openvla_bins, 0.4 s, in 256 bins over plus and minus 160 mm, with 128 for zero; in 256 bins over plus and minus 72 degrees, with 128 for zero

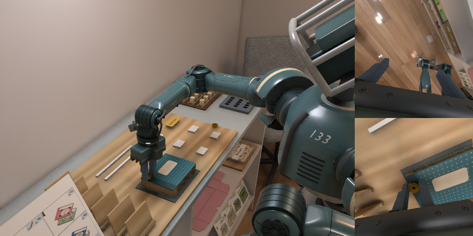R -90 177 1222, -2 87 49, 62 -37 69, 24. L 128 306 607, -2 87 49, -28 -48 83, 110. Base. Camera 827, 2 -87 -49

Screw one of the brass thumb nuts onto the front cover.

128 128 128 126 198 168 0 128 128 128 128 128 128 255 128 128 128
